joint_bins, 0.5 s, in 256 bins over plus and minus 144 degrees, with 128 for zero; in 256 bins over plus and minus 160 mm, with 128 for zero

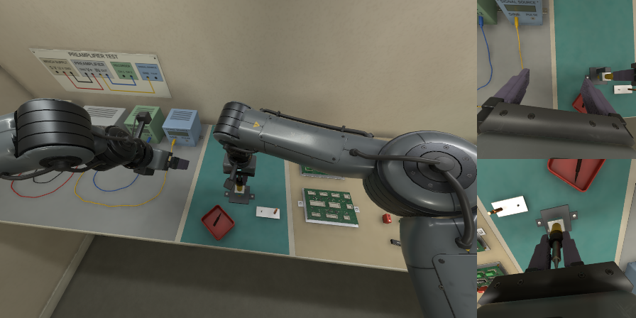R joints 107 -2 -110 73 -75 22 166, 522 35 132, 0 0 -100, 2 100 0, 24. L joints 127 57 -116 124 -66 -5 -35, 511 248 234, 49 -10 -86, -20 -98 0, 94. Torso joints 471. Camera 232 8 664, 58 6 -81, 11 -99 0

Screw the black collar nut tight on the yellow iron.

129 128 127 128 129 129 119 106 128 128 128 128 128 128 128 254 128
